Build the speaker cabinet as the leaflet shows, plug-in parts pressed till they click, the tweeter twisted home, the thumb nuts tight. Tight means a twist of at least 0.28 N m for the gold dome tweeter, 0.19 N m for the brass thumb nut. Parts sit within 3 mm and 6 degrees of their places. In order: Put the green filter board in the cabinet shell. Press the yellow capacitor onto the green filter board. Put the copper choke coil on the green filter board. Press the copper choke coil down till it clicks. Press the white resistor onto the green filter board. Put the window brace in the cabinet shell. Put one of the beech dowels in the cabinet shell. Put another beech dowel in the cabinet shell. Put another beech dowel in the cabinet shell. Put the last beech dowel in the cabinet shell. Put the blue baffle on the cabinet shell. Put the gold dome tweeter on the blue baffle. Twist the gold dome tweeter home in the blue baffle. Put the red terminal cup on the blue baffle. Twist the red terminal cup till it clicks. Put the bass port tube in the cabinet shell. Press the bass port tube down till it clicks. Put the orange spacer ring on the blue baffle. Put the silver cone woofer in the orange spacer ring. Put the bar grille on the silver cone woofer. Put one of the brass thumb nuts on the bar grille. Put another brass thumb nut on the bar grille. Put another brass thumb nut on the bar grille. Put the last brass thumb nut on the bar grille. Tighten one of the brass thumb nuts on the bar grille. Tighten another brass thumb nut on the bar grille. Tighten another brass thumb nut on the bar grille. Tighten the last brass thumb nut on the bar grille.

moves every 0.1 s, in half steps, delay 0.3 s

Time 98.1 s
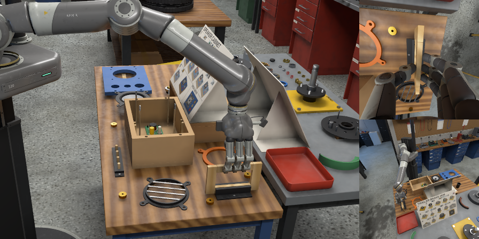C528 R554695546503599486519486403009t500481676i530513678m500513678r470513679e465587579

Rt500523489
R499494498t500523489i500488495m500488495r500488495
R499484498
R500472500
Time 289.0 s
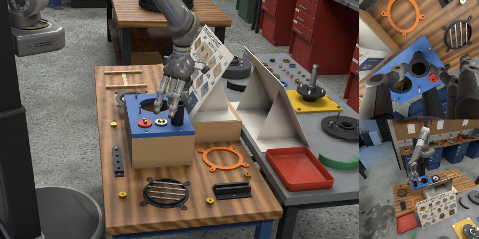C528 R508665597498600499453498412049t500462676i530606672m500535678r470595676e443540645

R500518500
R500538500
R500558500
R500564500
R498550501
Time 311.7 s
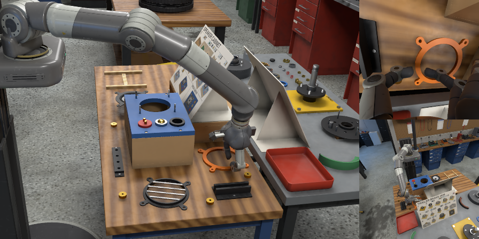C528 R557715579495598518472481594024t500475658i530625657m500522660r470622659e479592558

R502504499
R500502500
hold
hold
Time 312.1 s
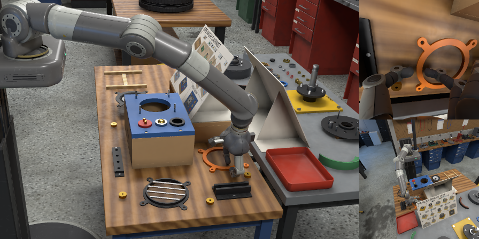C528 R557720579495598518473481594024t500475658i530625657m500522660r470622659e479597559

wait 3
Rt500506500m500495500r500503497
hold
Rm500495500
Rt500504500m500495500r500503497
Rm500495500
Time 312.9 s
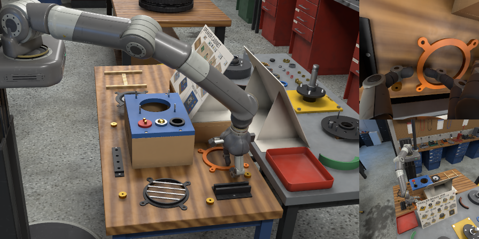C528 R557721579495598518473481594022t500476658i530625657m500522660r470622659e479597559

Rt500503500m500495500
Rt500504499m500495500
Rt500505499m500495500
Rt500503497i500499501m500494496r500503497
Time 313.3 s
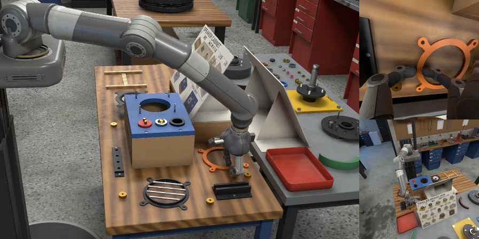C528 R557721579495598518473481594012t500481659i530625657m500516660r470621660e479597559

Rt500509494i500494505m500484489r500500499
Rt500514490i500493506m500474481r500497503
Rt500516489i500492506m500473480r500494505
R500494500t500518489i500492506m500471479r500494504
R498486501i500492506r500493505
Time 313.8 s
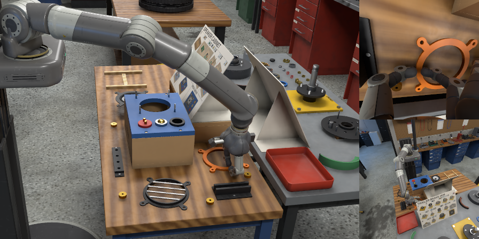C528 R557721579495598518473481594007t500483659i530624657m500514662r470620661e479597559

R500478500i500492505
R500472500i500492505r500493504
R498474501i500492505m500470478
R500480500t500517489i500492505m500470477r500495503
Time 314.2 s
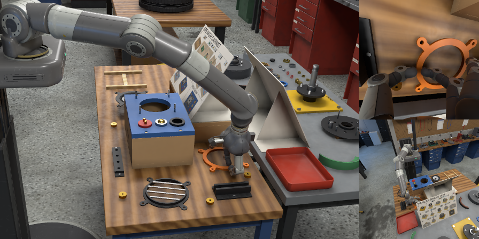C528 R557720579495598518473481594007t500483658i530614666m500514662r470611668e479596559

R500488500i500492505r500494503
R500492500i500492504r500494503
hold
Ri500496502r500495502
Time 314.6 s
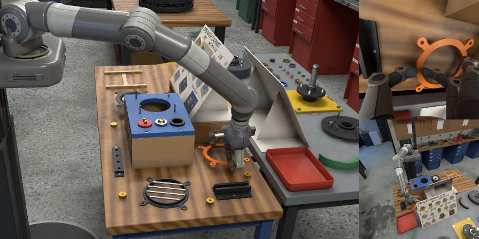C528 R557714579495598518473482594007t500484658i530604672m500514662r470605672e478591558

hold
Ri500498501r500496502
hold
hold
R496484501502502499500
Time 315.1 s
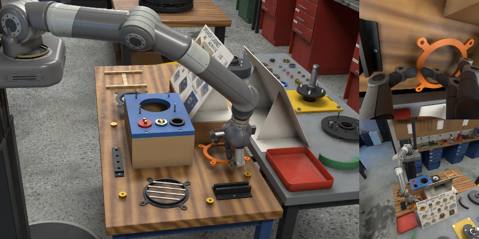C528 R557713579495598518473481594007t500484658i530596676m500514662r470596676e478590558

R492464500502506499500
R485434500500512500500
R478408504501516502500
R475390506501518502500
R472382504501520502500t500516490m500469476
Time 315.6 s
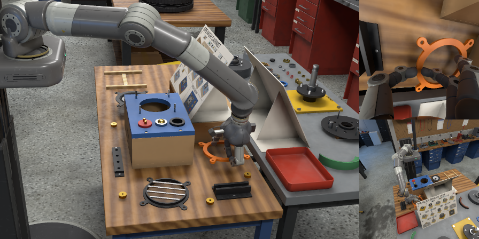C528 R556710579496598519475481595007t500484658i530595676m500514662r470595676e477586556

R472380504502520501500
R471380507502522501500
R467382508501524502500
R463382509501528502500e442410503
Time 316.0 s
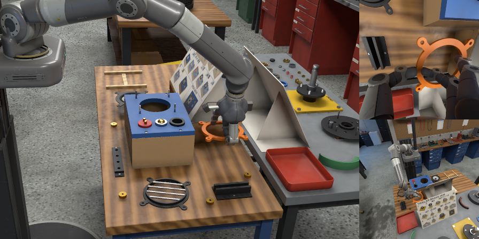C528 R551687580498598519488481597007t500484658i530595676m500514662r470595677e471564554

R456386513503536503500
R446394516503546503500
R430414525502560501500
R419436535502572501500
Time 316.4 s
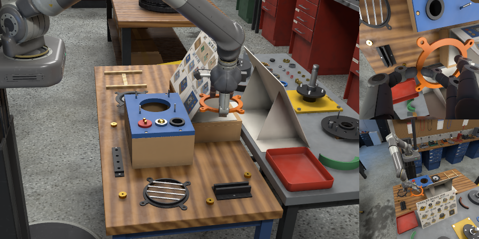C528 R544661581503598519507481598007t500484658i530595676m500514662r470595677e459541554

R416464540502576501500
R423488542501576502500
R430498544501572502500
R440500543502566501500m500469475
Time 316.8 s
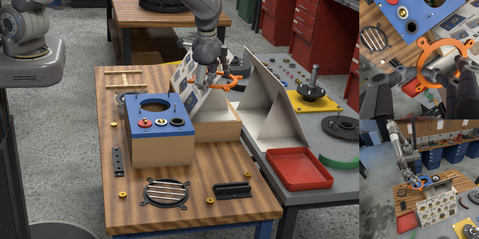C528 R529642587511598518549479585007t500484658i530595676m500514662r470595676e440520562

R446502542502560499500
R450504542500558500500
R456508542500556500500
R461514543500552500500
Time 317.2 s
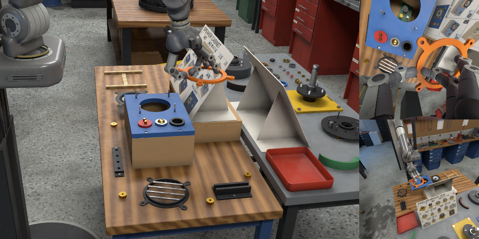C528 R514640596519598510586478546007t500484659i530595676m500514662r470595677e426509576

R463518543500550500500
R465522544500550500500
R468530547500550500500
R470534547499550498500
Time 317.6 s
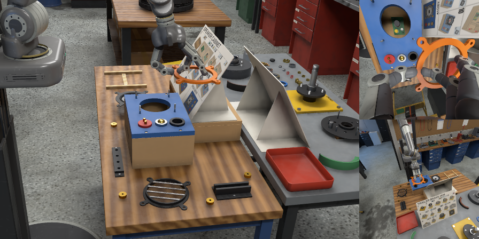C528 R504642605522598501597478506007t500484659i530595676m500514662r470595677e420506587

R470536547499550498500
R470540553500552500500
R470544559500556500500
R472546565499560498500t500516491m500469474
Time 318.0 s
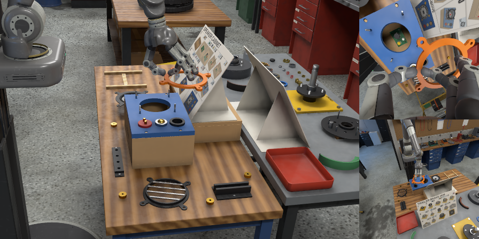C528 R497648615521597493592477469007t500484659i530595676m500514662r470595677e421507597

R471552576499566498500
R470558586498574499500
R475556583498568499500
R481548568500554500500
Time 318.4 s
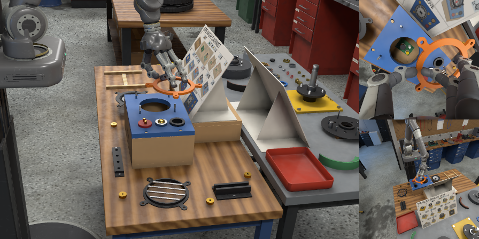C528 R490658628517597484570477433007t500484659i530595676m500514662r470595677e426511611

R488532543502536499500
R494518523500520500500
R497508511500510500500
R500504506502506499500
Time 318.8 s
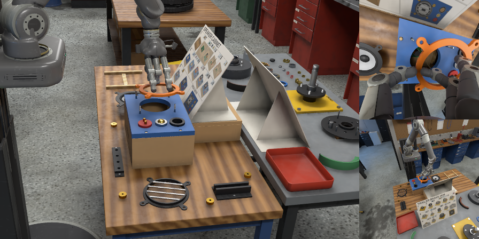C528 R484670645507597476529475408007t500483659i530595676m500513662r470595677e432522629

hold
hold
hold
hold
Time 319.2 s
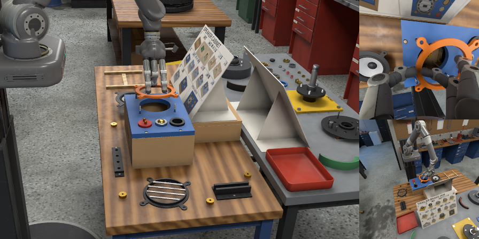C528 R483673649505597476519475405007t500483659i530595677m500513662r470595677e433525633

hold
R499500498505500503500
R499500498511500503500
R501498498513500502500
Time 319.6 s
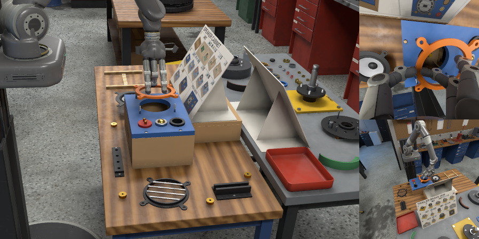C528 R483673649505597476519476405007t500483659i530595676m500513662r470595677e433525632

R502498499511500503500
R502500499507500502500
R500500500
R500498500502500499500
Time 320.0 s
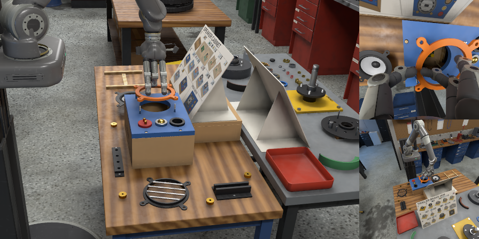C528 R483673649503598483519482403007t500483659i530595677m500513662r470595677e435524628

hold
R499500498
hold
R500500500
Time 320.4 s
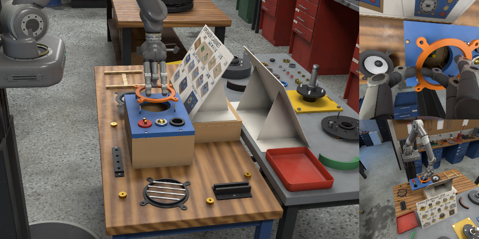C528 R483673649502599486519486403007t500483659i530595676m500513662r470595677e436523626

hold
hold
R500510500500502500500e510506499
R500520500
R502522499
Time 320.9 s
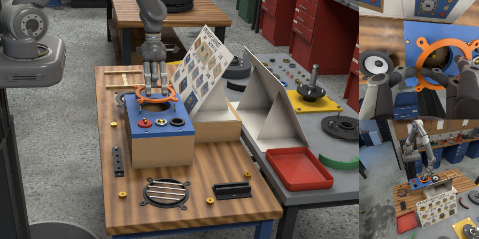C528 R483673649502599487519486403007t500483659i530595676m500513662r470595677e436523626

R500516500
R500510500
R500506500
R500502500
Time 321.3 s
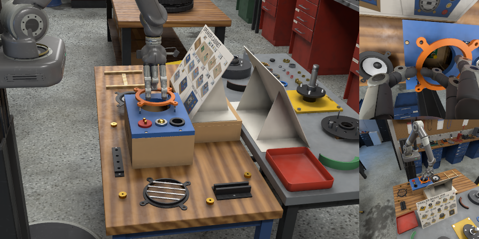C528 R484677649502599487518486403007t500483660i530595676m500513662r470595677e438525627

hold
hold
hold
hold
R500514500
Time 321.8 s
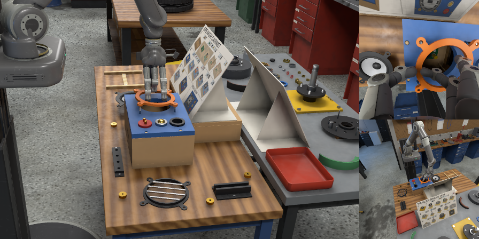C528 R483678649502599487518487403007t500483660i530595676m500513661r470595677e439526627

R500528500
R500528500
R500520500
R500510500
hold
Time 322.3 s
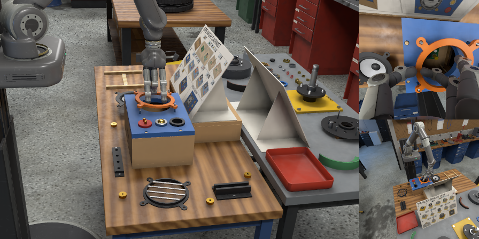C528 R483681648502599487518486403007t500483660i530595676m500513661r470595677e440528629

hold
hold
Rt500513493m500476482
R500498500t500504498m500491495
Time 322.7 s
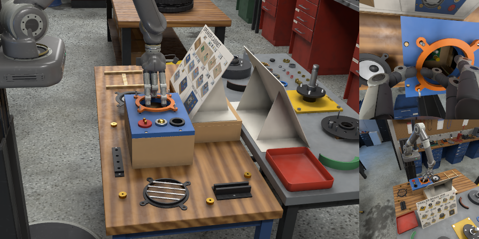C528 R483684648502599487518487403007t500483660i530595676m500513661r470595677e441529630

Rt500499500m500501500
R500496500t500498500m500502500
R500484500t500496500m500504500
R500470500t500494500i500506497m500507500r500505497
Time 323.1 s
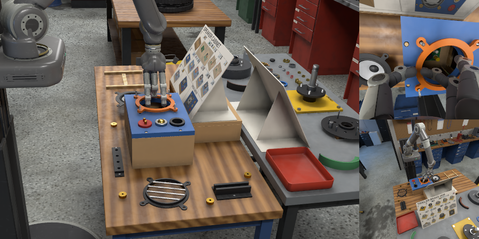C528 R483684648502599487518487403007t500483660i530595676m500513662r470595677e441529630

R500470500t500492499i500517491m500510499r500517491
R499476498i500520489r500519489
R500486500t500496499i500518489m500504499r500518488
R500492500i500512491r500513490
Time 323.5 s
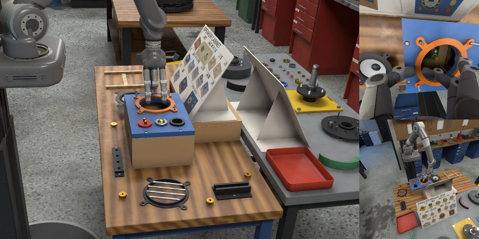C528 R483680649502599487518487403016t500479659i530597675m500518661r470597675e440527629

R500496500r500511491
Ri500505496
Ri500505496r500504496
Ri500505496r500502498
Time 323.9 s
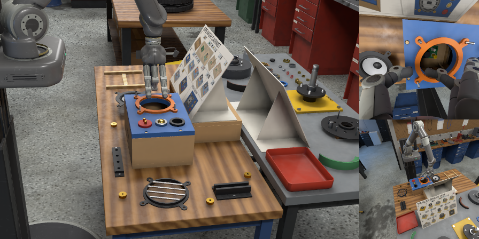C528 R483677649502599487518486403026t500474658i530617663m500523660r470618662e438525627

Ri500505496
Rt500501500
Rr500501500
hold
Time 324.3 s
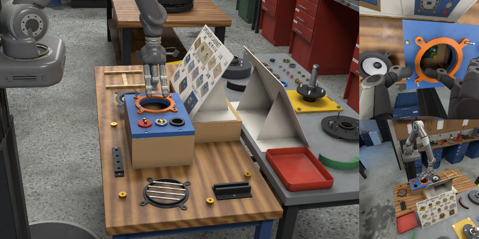C528 R483677649502599487518486403026t500474658i530622660m500523660r470624657e438525627

hold
Rt500492508i500496504m500508507r500494505
Rt500474518i500485511m500528517r500484512
Rt500449520i500474517m500552519r500476516
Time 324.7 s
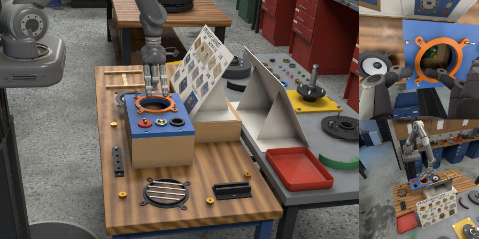C528 R483677649502599487518486403026t500474658i530624657m500523660r470626656e438525627

Rt500447512i500473516m500557510r500472516
Rt500460503i500479511r500479511
Rt500474496m500520497
hold
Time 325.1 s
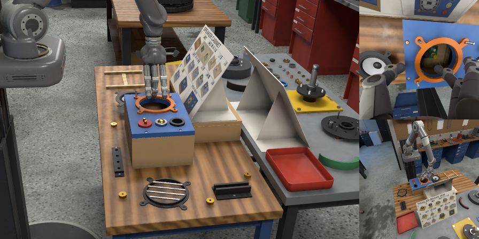C528 R483677649502599487518486403095t500442678i530606670m500561680r470607670e438525627

hold
R500500513
R499500530502500501500
R495500558504500501500
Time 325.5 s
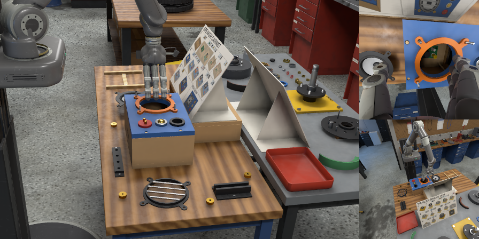C528 R483677649502599487518486403152t500409677i530591678m500590678r470591678e438525627

R489500581506500500500
R477500595506498500500
R463504599509498502500e492514530
R444512592509500502500e490514528
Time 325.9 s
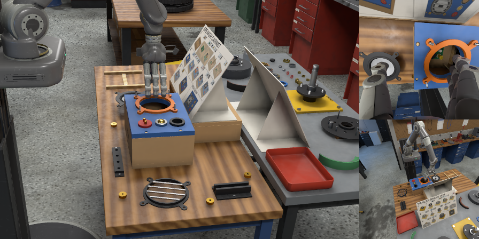C528 R483677658502599489518489402152t500407676i530591678m500590678r470591678e438526629

R435524580509500502500
R434546564508498500500
R441566545506498500500
R458568525504500501500
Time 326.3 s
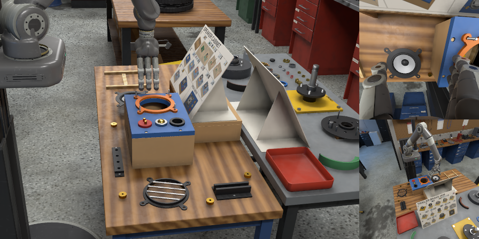C528 R473679679501600494519494402152t500407676i530591678m500590678r470591678e435529637

R473558514
R485540505
R492522502
R496510501502500501500
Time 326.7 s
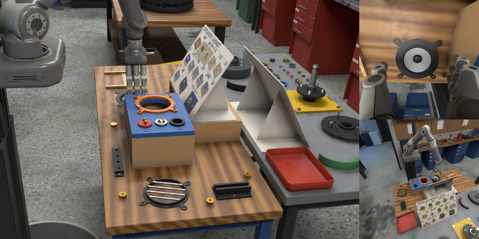C528 R461692688500600498519498402152t500407676i530591678m500590678r470591678e434537647

R498504501
R499502498
hold
hold
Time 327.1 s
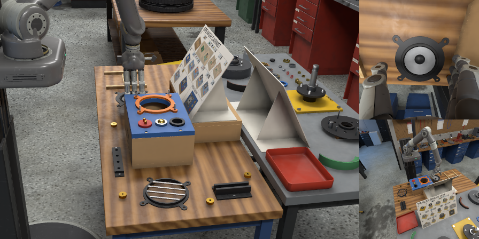C528 R459697689500600499519499402152t500407676i530591678m500590678r470591678e434541650

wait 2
R502512499
R502528499
R500538500
R500540500
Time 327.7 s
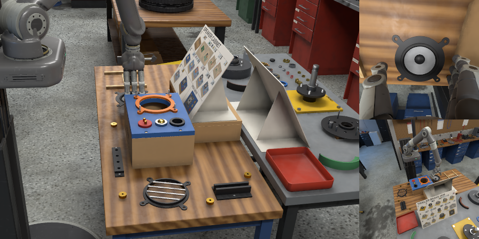C528 R459698689500600499520499402152t500407676i530591678m500590678r470591678e435541650

R500530500
R500516500
R500506500
R500502500
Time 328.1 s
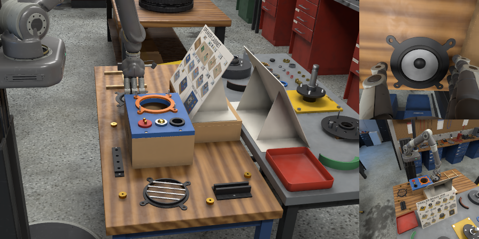C528 R460706689500600499520499402152t500407676i530591678m500590678r470591678e437547653

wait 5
Rt500509500i500492500m500492500r500491500
Rt500513500i500488500m500488500r500488500
Ri500489500m500497501r500489500
R498500501t500505500i500498500m500499501r500499500
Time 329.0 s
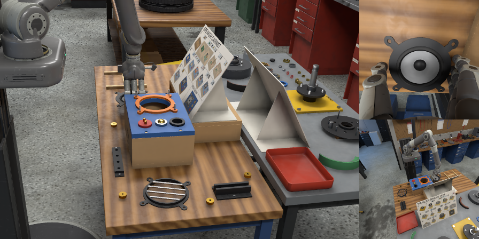C528 R460707689500600499520499402152t500407676i530591678m500591678r470591678e437548654

Rt500514505i500496502m500489504r500495502
Rt500533507i500486504m500477505r500485504
Rt500548506i500477505m500470506r500476505
hold
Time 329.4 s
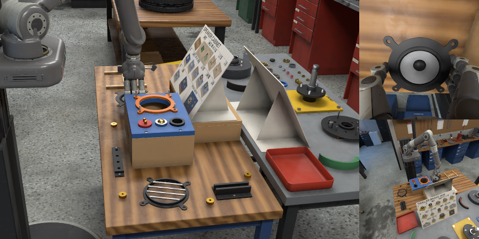C528 R460708689500600499520499402149t500415675i530580678m500588678r470581678e437549654

R500496500t500549502i500476503m500469504r500474503
R498488501
R501482502i500477503
R502478501
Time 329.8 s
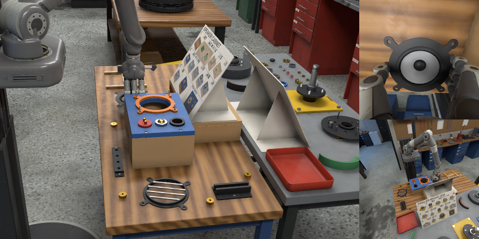C528 R460707689500600499519499402145t500418677i530579679m500586678r470580679e437548654

R502482499
R499484498
R500486500
hold
